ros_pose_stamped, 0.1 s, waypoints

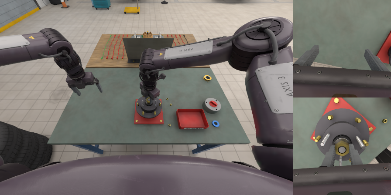R 481 -14 155, 0 0 -100, -76 -65 0, 31. L 494 322 216, 0 0 -100, 18 -98 0, 110. Base. Head 0 55. Camera 129 2 685, 57 0 -82, 0 -100 0
right_pose: {position: {x: 0.4807, y: -0.0142, z: 0.1555}, orientation: {x: 0.909, y: -0.417, z: 0.001, w: 0.001}}
right_gripper: {position: 0.0311}
left_pose: {position: {x: 0.4937, y: 0.3218, z: 0.2159}, orientation: {x: 0.996, y: 0.091, z: 0.000, w: 0.001}}
left_gripper: {position: 0.1100}
base: {forward: 0.0000, left: 0.0000, turn_left: 0.000}
head: {pan: -0.001, tilt: 0.961}

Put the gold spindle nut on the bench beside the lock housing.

right_pose: {position: {x: 0.4808, y: -0.0141, z: 0.1573}, orientation: {x: 0.996, y: -0.089, z: -0.001, w: 0.002}}
right_gripper: {position: 0.0000}
left_pose: {position: {x: 0.4936, y: 0.3216, z: 0.2158}, orientation: {x: 0.996, y: 0.091, z: 0.001, w: 0.001}}
base: {forward: 0.0001, left: 0.0004, turn_left: 0.000}
head: {pan: 0.001, tilt: 0.962}
